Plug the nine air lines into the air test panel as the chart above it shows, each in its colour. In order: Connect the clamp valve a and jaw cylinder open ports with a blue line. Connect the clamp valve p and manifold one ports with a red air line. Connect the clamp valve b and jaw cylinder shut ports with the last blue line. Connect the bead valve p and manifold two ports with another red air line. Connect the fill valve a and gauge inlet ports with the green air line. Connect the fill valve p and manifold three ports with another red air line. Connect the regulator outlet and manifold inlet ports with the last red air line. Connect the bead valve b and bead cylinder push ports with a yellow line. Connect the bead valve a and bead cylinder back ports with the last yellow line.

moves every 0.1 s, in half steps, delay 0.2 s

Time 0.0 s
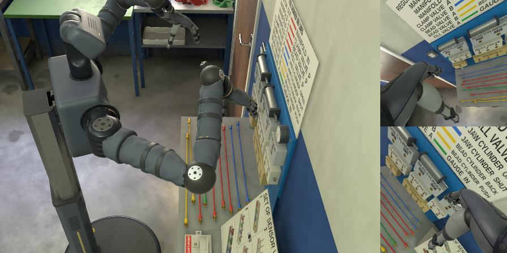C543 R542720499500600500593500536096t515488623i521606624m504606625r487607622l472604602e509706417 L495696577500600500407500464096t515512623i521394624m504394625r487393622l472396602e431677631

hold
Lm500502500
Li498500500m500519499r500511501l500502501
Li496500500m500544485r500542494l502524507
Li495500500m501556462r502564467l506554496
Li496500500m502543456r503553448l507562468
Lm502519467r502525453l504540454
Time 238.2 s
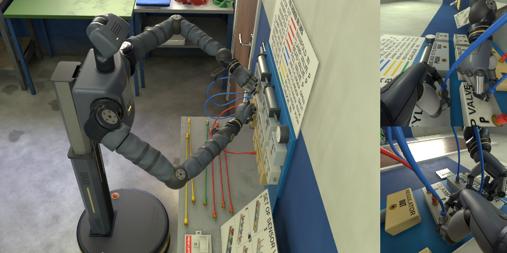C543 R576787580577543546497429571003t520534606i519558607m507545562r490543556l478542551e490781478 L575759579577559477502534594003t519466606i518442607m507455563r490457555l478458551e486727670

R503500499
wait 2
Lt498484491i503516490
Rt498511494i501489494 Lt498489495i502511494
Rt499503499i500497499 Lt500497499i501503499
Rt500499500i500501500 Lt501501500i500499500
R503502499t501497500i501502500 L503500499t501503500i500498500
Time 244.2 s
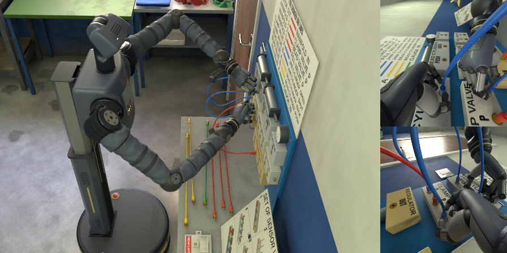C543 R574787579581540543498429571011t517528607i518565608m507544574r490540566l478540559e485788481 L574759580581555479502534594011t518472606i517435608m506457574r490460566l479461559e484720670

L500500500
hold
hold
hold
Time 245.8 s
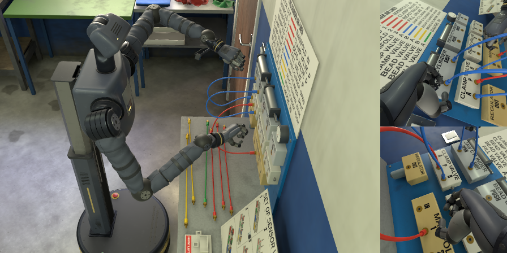C543 R563801543577564498547445569010t517529606i518565608m507544575r490541566l478540559e454810483 L559758618564576487460548578010t518471606i517435608m506457574r490460566l479461559e453724689

R488528451491528516500e491504496 L479580539511474516500
R486530446491528516500e490504502 L475588533513470516500
R486532442491530516500e494500493 L474594526513468514500
R486534442488530517500e497498492 L476596520516466513500
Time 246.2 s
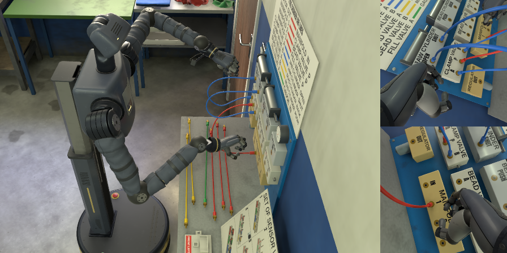C543 R560808531567571478566457561010t517529606i518565608m507544575r490541566l478540559e452811482 L554775629555583503440537571010t518471606i517435608m506457574r490460566l479461559e449730690

R489536441488530517500e495502502 L478596510517466512500
R488538442491528516500 L478594499518468510500
R490536443491528516500 L480592491518468510500
R489536445491528516500 L479590482518466508500
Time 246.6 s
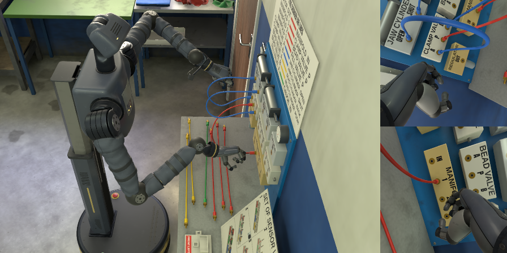C543 R557816517551576460583469547010t517529606i518565608m507544575r490541566l478540559e450812481 L548796633543587525421523557010t518471606i517435608m506457574r490460566l479461559e456734689

R489536445491526516500e502500501 L482590475518466508500
R490536443492526514500e506496492 L487588468518466508500
R490536441490526513500e510494487 L492582462520466509500
R490536441491526516500e511494490 L497578455518466508500
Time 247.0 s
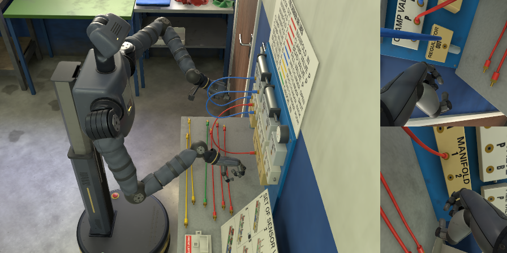C543 R554823505533578447593482532010t517529606i518565608m507544575r490541566l478540559e450812482 L543815630529584545408511538010t518471606i517435608m506457574r490460566l479461559e474742679

R489536439491526516500e511496494 L507568449519466506500
R489534439492526514500e507496499 L517556440517468505500
R491530446493524512500 L521544437513472506500
R492522457493518510500 L518532449511478505500
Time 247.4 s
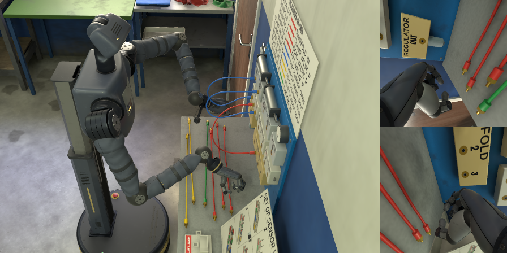C543 R551831492514577437599493514010t517529606i518565608m507544575r490541566l478540559e452811480 L543831621512578561401503515010t518471606i517435608m506457574r490460566l479461559e493753659

R494514473495512507500 L512520468507484503500
R498504488 L506506487
R498500499 L502500496
hold
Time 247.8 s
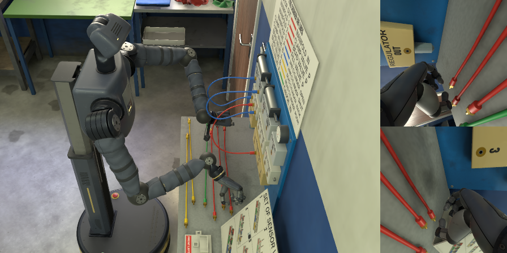C543 R549836483501575433600500502010t517529606i518565608m507544575r490541566l478540559e453810481 L546837611500574567400499500010t518471606i517435608m506457574r490460566l479461559e499759646

hold
hold
hold
R500500500 L499498502
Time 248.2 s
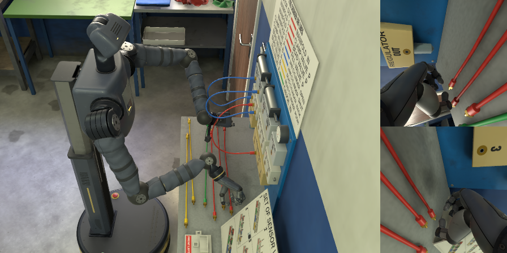C543 R549835484501574433600500502010t517529606i518565608m507544575r490541566l478540559e453810481 L546837611500574567400500501010t518471606i517435608m506457574r490460566l479461559e499759646

hold
hold
hold
R501512498500504500500 L512510498501502498500
R501524498500506500500 L522520499
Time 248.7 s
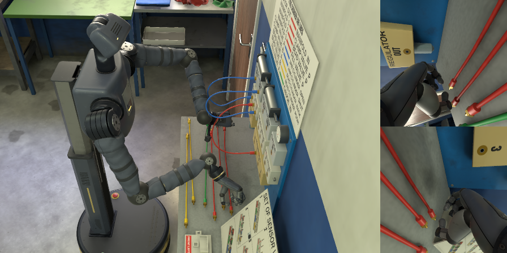C543 R549836484501574433600500502010t517529606i518565608m507544575r490541566l478540559e453810480 L546836611500574567400500501010t518471606i517435608m506457574r490460566l479461559e499759646

R503530499 L518530499
R504526502 L509530499
R511516500 L507520499e502506490
R522506501 L513506499e506496492
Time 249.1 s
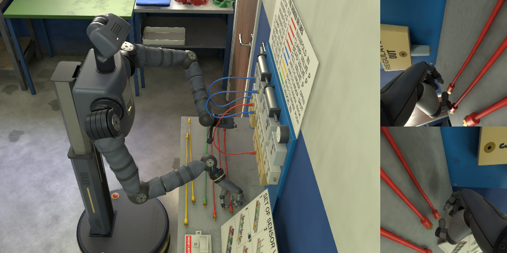C543 R549840483500574433600500499010t517529606i518565608m507544575r490541566l478540559e453811482 L550841611501574567400500501010t518471606i517435608m506457574r490460566l479461559e499762643

R529506499e530488496 L520502500
R527512498e532484486 L518506499
R514512497e519488486 L507506499
R497510501 L496508498
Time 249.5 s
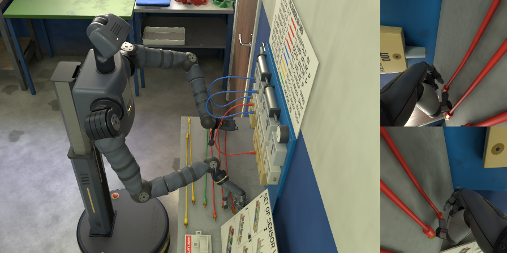C543 R554842483500574433600500499010t517529606i518565608m507544575r490541566l478540559e458808481 L553843611501574567400500501010t517471606i517435608m506457574r490460566l479461559e500762641

L493504501
hold
hold
Rt500503500i500496500 Lt500497500i500504500
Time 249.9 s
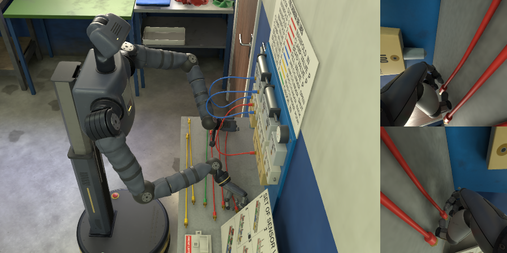C543 R554844483500574433600500499010t517529606i518565608m507544575r490541566l478540559e458808480 L552844611502574567400501502010t517470606i517435608m506457574r490460566l479461559e500763641

Rt500504500i500495500 Lt501496500i501505500
hold
Rt500503500i500495500 Lt500497500i500505500
Ri500495500 Li500505500
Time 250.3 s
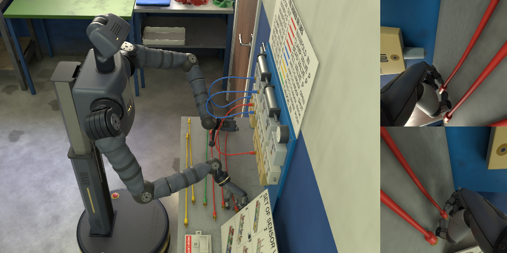C543 R554844483500575433600500499006t517532606i518562608m507544575r490541566l478540559e458808480 L552844611502574567400501502006t517468606i518438608m506457574r490460566l479461559e500763641

Rt500499500i500497500 Lt500500501i500502500
Rt501505497i501494496m500500498r500500498l501500499 Lt501496497i501506496m500500498r500499499l500500499
Rt502513493i503487492m500500497r500500497l501500498 Lt502488493i503513492m500500497r500500497l500500498
Rt503519489i504483488 Lt503482489i504518488m500500497l501500497
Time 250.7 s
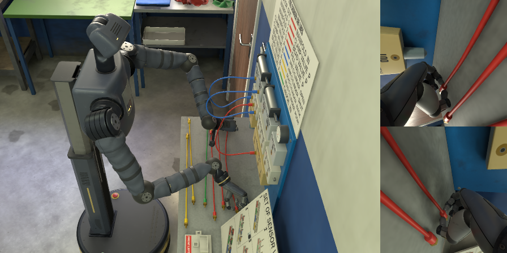C543 R555844483500575433600499499004t517532606i518559608m507544574r490541566l478540559e458808480 L553844611502574567400501502003t517467607i518440608m506457574r490460566l479461559e500763641

Rm500500497r500500497l501500497 Li503517489m500500497r500500497
Rt502519490i502481488m500500497r500500497 Lt502482490i502519489m500500497r500500497l501499497
Rt502519489m500500497l500500498 Lm500500497
Rm500500497r500500497l500500498 Lm500500497r500500497l500500498
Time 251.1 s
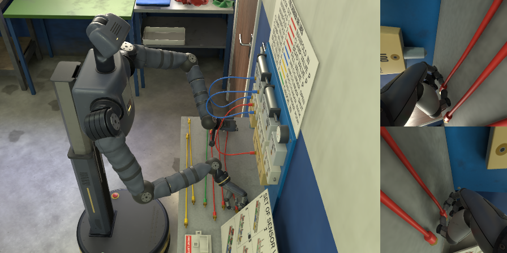C543 R554844483500575433600499499002t518534606i519559607m507544571r490540563l479540556e458808480 L552844611502574567400501501002t518465605i519441607m506457571r490460563l479461556e500763641

R499500497m500500497l500500498 L498500499499502502500t502481489i503519488m500500497r500499497l500500498
R494480499500498500500 L492482499501504503500
R486458503503492497500t502518489i504482488m500500497r500501497l500501498 L482460497501508503500m500500497r500499497l500499498
R488448508505486493500t501513492i503486491m500500497l500501498 L462450492503514503500t502485491i503515490m500500497l500499498
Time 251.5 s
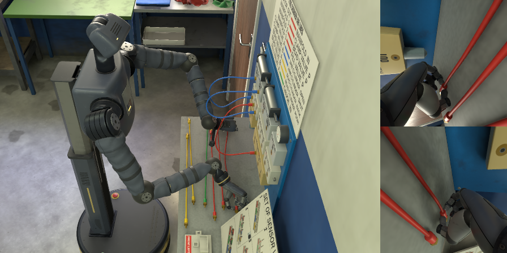C543 R554843483500575433600500500002t518534606i518558608m507544567r490540560l479540554e458808480 L552843611502574567400500502002t518466606i519441608m506457567r490460559l479460554e500762642

R495456511508482492500t500509495i502490494r500501497l500501498 L439456489507518505500t501489494i502511493r500499497l500499498
R504466515510476491500m500501497r500501498l500501498 L417468486508524508500t501490494m500499498e494478524
R510472517512470488500 L406474481509530510500t501488493i503513492r500499499l500499499e497478518
R510476517513468486500m500501499r500501499 L406472475510532511500t501486492i502515491r499498500
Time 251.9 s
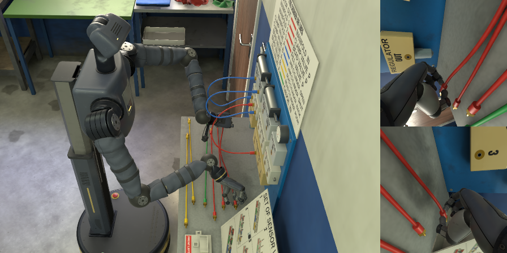C543 R553834485511577437599495511002t518534606i518558608m507544564r490541557l478541552e454808474 L542834609507572569401497514002t518466606i518441608m506457564r490459556l478459551e499756648

R508480517514468487500r500502499 L415470465510532511500t502484491i502516489m500499499
R508482517514468487500 L431466457510532511500t502482490i501518487m500499500
R506486516514468487500 L446464448510532511500t503482489i502519486
R506492516514466488500t500511494i502489493 L461460440510530511500e525482458
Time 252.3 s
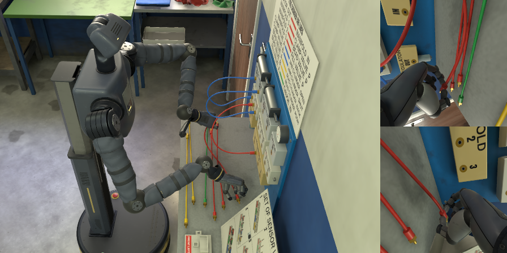C543 R556829490531581450593484532003t518534606i518558608m507545562r490543556l478542550e449807466 L524828603519569570408488537002t517465606i520441608m506455562r490457556l478458551e499753649

R506494516514466487500t501513493i503487492 L469458435509530510500t502485491i503516489r500500499e527476453
R504496515513468486500t501515492i503485491 L478456430509532510500t501488493i502513491m500500499e527472448
R503496514513468486500t502517490i504483489 L483454427509532510500t501492495i502509494
R504498517514468487500t502519489i504482487 L494454428509532510500t501492496
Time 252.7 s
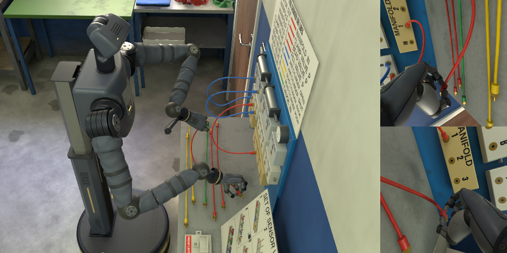C543 R558827494549581468581471552003t518534606i518558608m507545562r490543555l478542550e446803456 L516819590531566569420479556003t518466606i519441608m506455563r490457556l478458551e504749640

R505496519514466487500t502519488i504481486 L505456428510532511500
R506496522514466488500 L517458431510532511500
R508494523514468488500 L529458434509532510500e511454465
R510492526514468487500 L547460437507532509500t502490495i501510494m500500501
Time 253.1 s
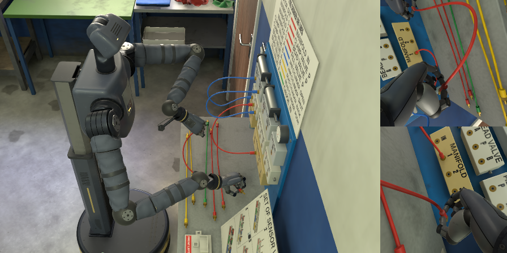C543 R559826499563577489563459566003t518534606i519558608m507545562r490543555l478542550e447795446 L517809574542563565437468571002t518466606i520442608m506455562r490457555l478458550e509742630

R511490531514468487500 L560464441507532509500t502488494i501512493
R513490532514468488500 L575468447509532510500t502486493i501514491
R514488532514470488500 L586472452507530509500t502484491i502516489
R514488532512472488500 L593474455507530509500t502482490i502517488e500472489
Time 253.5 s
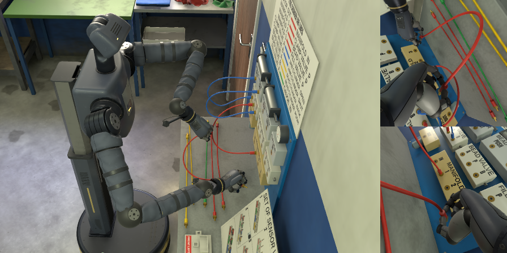C543 R561824506569571512542447573003t518534606i518558608m507545562r490543555l478542550e457782438 L527801561552563558458459581002t519466606i520442608m506455563r490457555l478458550e510733626

R514488539511470490500t502518490i504482488 L594474458507530509500t502481489i502518487e502476481
R513486545511468490500t501513493i503486491m500500499l500501500 L594472458508530508500e502478475
R514484548512470488500t501509495i502490494 L593472457506530507500i503518488
R513488551511472490500 L580476461505530509500
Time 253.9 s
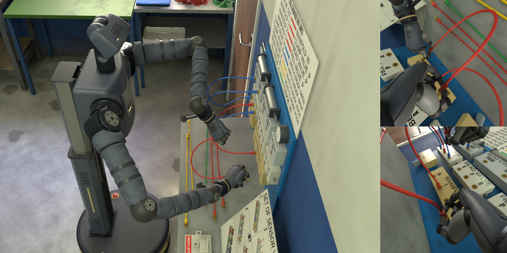C543 R565821514570563533521437575003t518534607i518558608m507545562r490543555l478542550e470771439 L547795551559563550479452585002t519465606i519442608m506455563r490457555l478458550e510727621

R513486551510474491500 L569476467506526507500
R513488540507482494500m500500501 L554482475505518504500
R512490527503490497500 L541488485503510503500
R507492514t500508496 L522494494
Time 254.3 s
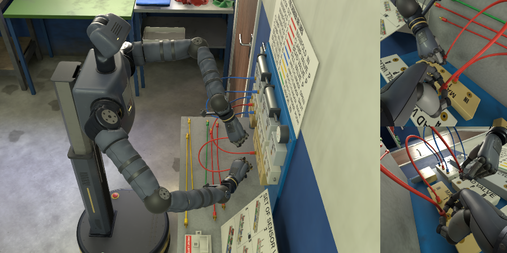C543 R567818525566554551501431572003t518534606i518558608m507545562r490543555l478542550e479771447 L564790542565564541499447585002t519465606i519442608m506455563r490457555l478458550e511727614

hold
L500500500t502483491i504517489
Lt501488494i502513492m500500499
Lt501492496i502509495r500499499
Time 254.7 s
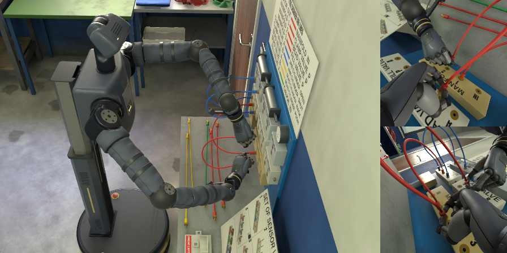C543 R569817528565553554498430571003t518534606i518558608m507545562r490543555l478542550e480770448 L569789541565565540502446584002t519465606i519442608m506455563r490457555l478458550e511727613

Li501508495r500499500
Li498509495
Li500509495
hold
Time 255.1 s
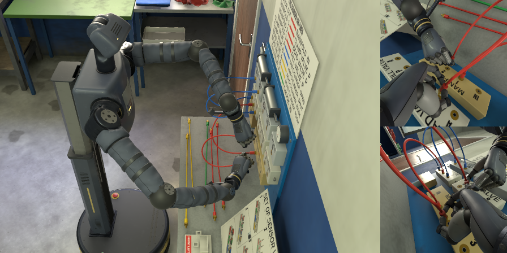C543 R569817528565553554499430571003t518534606i518558608m507545562r490543555l478542550e480770448 L569789541565565540502447584002t519466606i519442608m506455562r490456555l478458550e511728613

hold
hold
hold
hold
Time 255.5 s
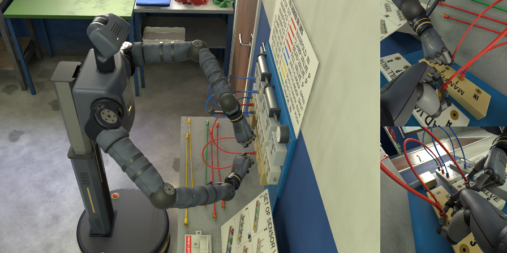C543 R569817528565553554499430571003t518534606i518558608m507545562r490543555l478542550e480770448 L569789541565565540502447584002t519466606i518442608m506455562r490456556l478458550e511728613

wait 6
Lt500492496i502508495m500500501
hold
R504500500503500499500 L506502501499496506500
R511498500 L513506501500490515500
R513498501503498499500 L513504499499492513500
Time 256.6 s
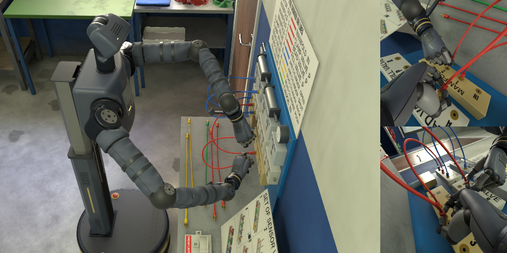C543 R569817528565553554499430571003t518534606i518558608m507545562r490543555l478542550e480771449 L569789541565565540502447585002t519466606i519442608m506455563r490456556l478458550e511728612

R513498499 L512500498499496506500
R511500500500500500500 L511498500
R508498501 L508498501
R506498501 L506498501
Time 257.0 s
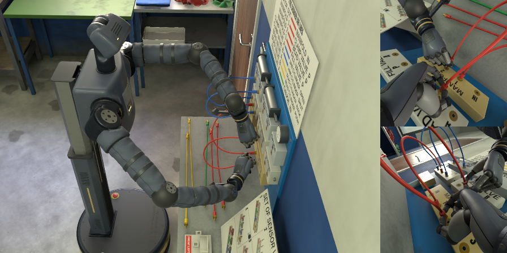C543 R571817528565552555498429570003t518534606i518558608m507545562r490543555l478542550e482771451 L571790541557570543502447585002t519466606i519442608m506455563r490456556l478458550e511729609

R509498499 L507498499
R509500499 L507498499
R506498501i502491494 L509498499i501509494
R504500500500506496500t501507497i502492495 L508498501499504493500t499490496i501510494
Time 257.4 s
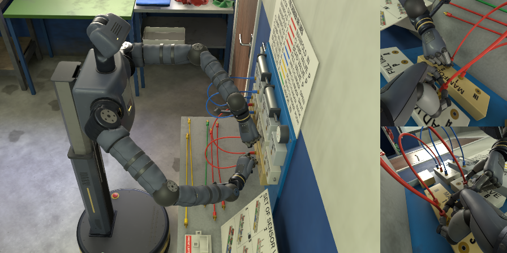C543 R573817528565552555498429570003t518534606i519558608m507545562r490543555l478542550e483771452 L573790541557570543502447585002t519466606i519442607m506455563r490456556l478458550e511730608

R505500498500510489500i501492495 L508496501499508487500t499489494i502512493
R503498497500510489500 L507494503500512480500t499487493i503513492
R502498496499508491500t500506497 L507492503501512478500t499485492i503515491e499488523
R502500496501508494500t500508496i502491495 L503496499499512482500t500483491i502516490e498486519
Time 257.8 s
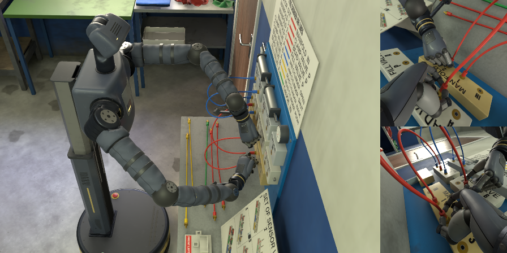C543 R574816528570549552497429570003t518533607i519558608m507545562r490543555l478542550e481773452 L573789541563566540502447585002t520466606i520442607m506455563r490456556l478458550e511729611

R502498496501506494500i502492495 L503492499498510484500t501484491
R502500496501506494500 L504492500500508485500
R503500497501508494500t499507496 L504494500499508487500t500485492i503515490
R503500499500506496500t499509496i501491495 L504496502499504491500
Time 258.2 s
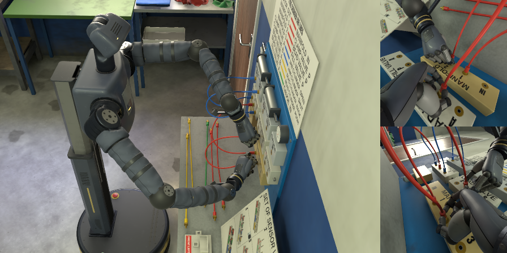C543 R574816527575545548497429570003t519533607i519558608m507545562r490543555l478542550e479776451 L574788541574558534502447585002t519466606i519442608m506455563r490456556l478458550e511727614

Rt500511494i501489493
Rt501513493i502487492
Rt501515492i503486491
Rt501517491i503484490
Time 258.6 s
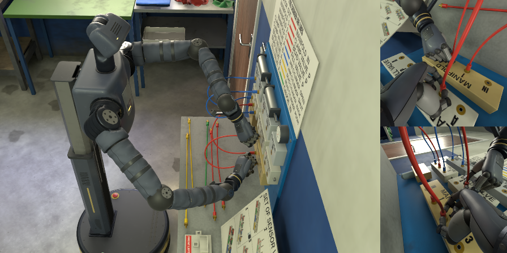C543 R574816527578543546497429570003t518533606i518558607m507545562r490543555l478542550e478777451 L574788540578554532501447585002t519466606i519442607m506455563r490456556l478458550e511727615

hold
Rt501516491
hold
hold
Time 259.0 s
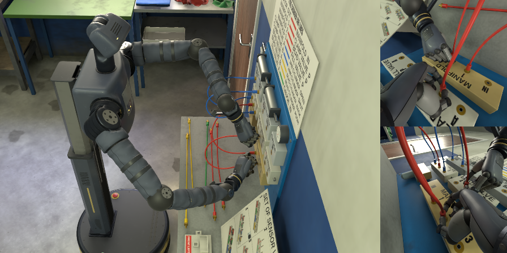C543 R574816527578543546498429570003t518534606i520558608m507545562r490543555l478542550e478777451 L574788540578554532501447585003t519466606i519442608m506455563r490456556l478458550e511727615

L506498502
R506500501i501485491 L508500501
R508500501 L512500503
R513500501t501514493i501486491 L514500502t500486493i503514491
R513500501t501507497i500493496 L516500503t500493497i501507496
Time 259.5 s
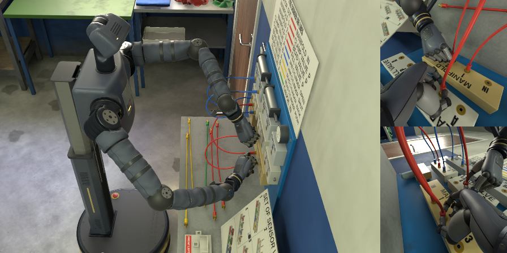C543 R574816527578543546498429570003t518534606i520558608m507545562r490543555l478542550e478777452 L574788540578554532501447585003t519466606i519442607m506455563r490456556l478458550e511728615

Rt500499500i499500500 Lt501500500i501500500
R506500501t500498500i500502500 Lt500502500i500498500
Rt500497500i500503500 Lt500504501i500497500
Rt499495502i500504500 Lt499504500i499497500
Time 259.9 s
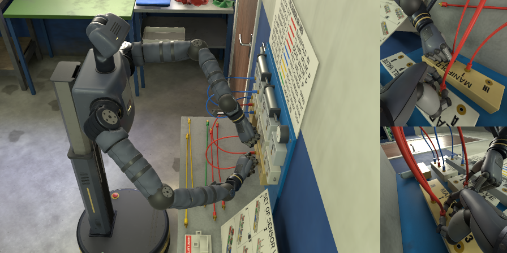C543 R575815527578543546498429570003t518533606i520558608m507545562r490543555l478542550e479777452 L575788541578554532501447585003t520466606i519441607m506455563r490456556l478458550e511728615

Rt500497500
Rt500499500i499503500m500499505r500499502l501498502 Lt499501500i500498501m500501503r500502502l500501502
Rt500501499m500499506r500498506l501497504 Li500498500m500502507r500501503l500501503
R490502502501502498500i498501500m500500506r500498505l500498504 L487500499499504497500t499499500m500502507r500502506l501502506
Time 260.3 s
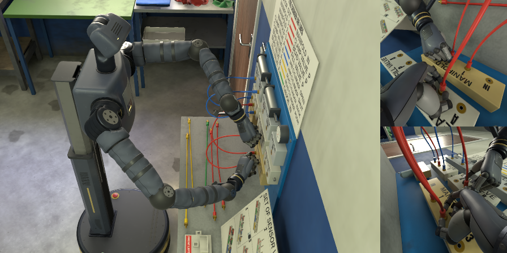C543 R576816527578543546498429570010t518529607i520562608m507545563r490543555l478542550e479777452 L577788541578554533501447585009t519470606i518438607m506455563r490456556l478458550e511728615

R477504503501506494500m500500506r500498507l501498504 L475502498499506493500m500501507r500501504l501501504
R471502503501506494500m500500505l500499505 L470500498499504491500m500500505r500503504l500500502
R473500502500504496500m499499505r500499505 L472498499t499500500r500501504l501501503
R483498499r500500502 L480500500r500501503
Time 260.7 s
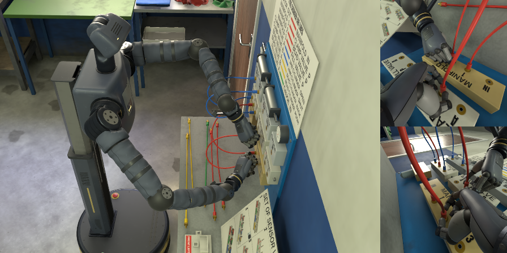C543 R573816527580541544498429570009t518530606i518563608m507544571r490541562l479539555e475780451 L573788540580552530502447585008t518470606i518436607m506457571r490459561l478460556e511728617

Rl500500502 Lr500500502l501501503
Rr500500501 Lm500500501r500500502
Ri500499500 L502500501t500499500l500500501
Rt499505500i500495500 Lt500495500i500504500
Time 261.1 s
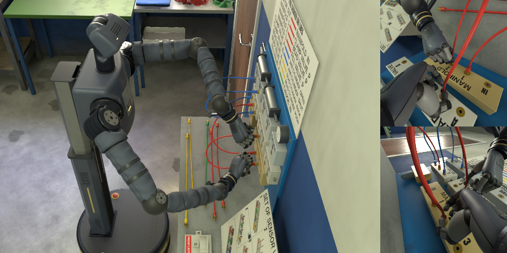C543 R570816527581540543498429570008t518530606i518563608m506543574r490540566l478539559e473781449 L570788540581550530501447585008t517470606i518436607m506457573r490460565l479461559e511727618

hold
Rt500504500i501495500 Li500504500
Rt501500500i500498500 Li500505500
Rt501502498i501496497m500500499r500500499l501501499 Lt500499500
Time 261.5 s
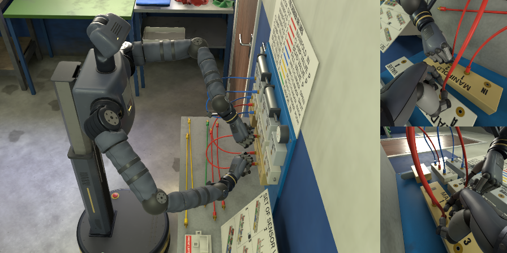C543 R570816527581540543498429570003t517534606i518560608m506543574r490540566l478539560e473781450 L570788540581550530501447585003t517466606i518439607m506457574r490460566l479461559e511727618

Rt501503498i501495497m500500497r500500497l501501498 Lt500499500
Rt500504498i501494497l501500497 Li500500501
Rt499502501i499500502m500500501r500500501l500500501 Lt501498498i501504498m500500499r500500499l500500499
Rt500504499i500498500m500500502r500500501l500500501 Lt500498500i500501500m500499500r500499500l500500501
